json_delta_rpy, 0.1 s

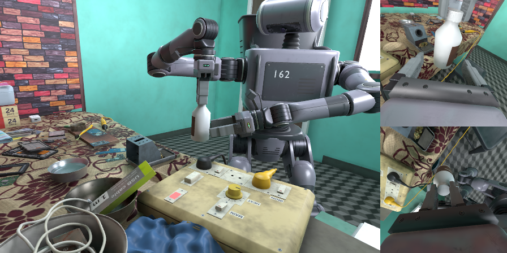R 358 -346 928, 0 0 -100, -98 -19 0, 30. L 361 -301 837, -5 -96 -26, -100 5 0, 94. Camera 1110 -328 1053, -96 -7 -28, -8 100 3

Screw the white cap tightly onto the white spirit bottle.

{"right": {"position": {"x": -0.7, "y": -18.7, "z": -0.7}, "rotation": {"roll": -0.4, "pitch": -0.3, "yaw": -5.3}, "grip": 0.22}, "left": {"position": {"x": -0.1, "y": 13.3, "z": 0.0}}}
